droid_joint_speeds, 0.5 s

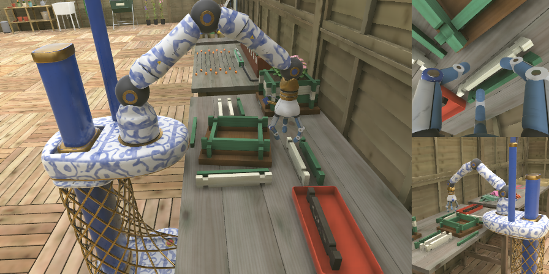R joints -4 44 -1 86 1 51 -14, 589 26 119, -1 -1 -100, 96 28 -1, 63, tips 0 -28 147, 39 23 147, -39 22 146. Torso joints 588. Base. Camera 321 -915 661, -2 87 -49, 100 0 -5

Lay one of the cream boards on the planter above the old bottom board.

[-0.03, 0.37, -0.11, -0.47, 0.12, 0.10, 0.43, 0.56, 0.000, 0.000, 0.000, 0.000, 0.000, 0.000, 0.000, 0.000, 0.000, 0.000, 0.000, 0.000, 0.000]
